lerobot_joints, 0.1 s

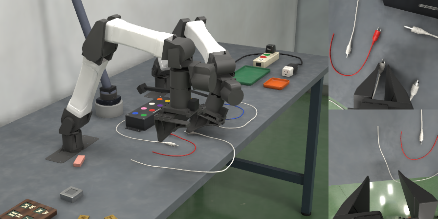R joints 1 24 76 80 91 1, 396 -296 117, 0 -2 -100, -1 100 -2, 75. L joints 38 51 60 71 67 41, 344 -37 17, -27 -27 -92, -10 96 -26, 21. Camera 1068 -1537 751, -45 82 -37, 88 47 -2
{"right_j1.pos": 1.1, "right_j2.pos": 24.4, "right_j3.pos": 75.7, "right_j4.pos": 80.1, "right_j5.pos": 90.9, "right_j6.pos": 0.7, "right_grip.pos": 100, "left_j1.pos": 37.8, "left_j2.pos": 51.3, "left_j3.pos": 60.4, "left_j4.pos": 71.3, "left_j5.pos": 67.5, "left_j6.pos": 40.7, "left_grip.pos": 27}

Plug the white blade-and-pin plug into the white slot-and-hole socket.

{"right_j1.pos": 1.1, "right_j2.pos": 24.4, "right_j3.pos": 75.7, "right_j4.pos": 80.1, "right_j5.pos": 90.9, "right_j6.pos": 0.7, "right_grip.pos": 100, "left_j1.pos": 37.9, "left_j2.pos": 52.2, "left_j3.pos": 59.0, "left_j4.pos": 72.6, "left_j5.pos": 67.3, "left_j6.pos": 42.6, "left_grip.pos": 27}
